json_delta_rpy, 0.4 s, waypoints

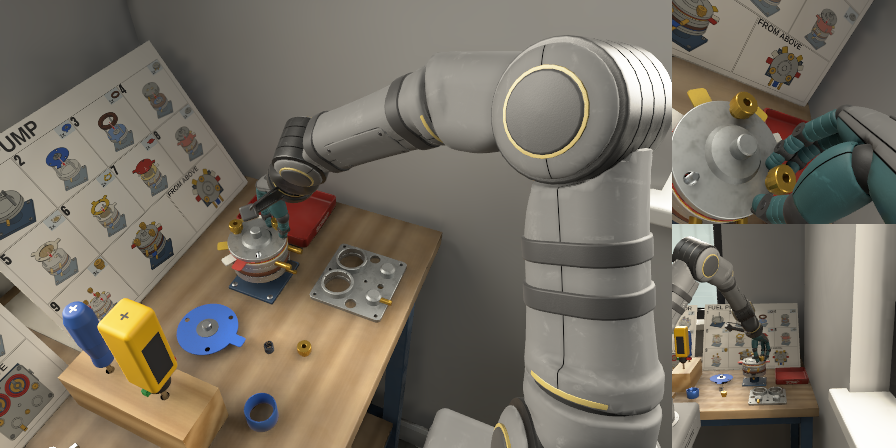R 476 -259 101, -3 2 -100, 80 -59 -4, 21, tips 13 23 104, 20 55 105, 5 57 105. Base. Camera 143 204 638, 33 -64 -69, -90 -43 -3

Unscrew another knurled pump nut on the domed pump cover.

{"arm": {"position": {"x": 1.6, "y": -5.0, "z": 6.8}, "rotation": {"roll": -1.2, "pitch": -1.2, "yaw": -61.2}, "thumb": {"thumb_x": 0.3, "thumb_y": 0.2, "thumb_z": 0.0}, "index": {"index_x": 0.1, "index_y": 0.5, "index_z": 0.2}, "middle": {"middle_x": -0.2, "middle_y": -0.2, "middle_z": -0.2}}, "base": {"forward": -0.1, "left": 0.0, "turn_left": 0.0}}
